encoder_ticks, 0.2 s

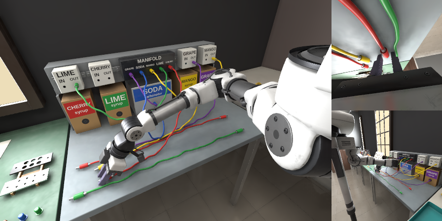R joints 31 81 -109 119 69 -38 5, 589 341 17, 2 64 -77, -100 3 0, 24. Torso joints 645. Base. Camera 184 253 499, 77 -34 -54, -43 -90 -5
2397,2965,802,3398,2831,1611,2104,24,645,0,0,2048

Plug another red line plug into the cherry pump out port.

2432,2969,789,3415,2842,1619,2078,24,645,0,0,2048
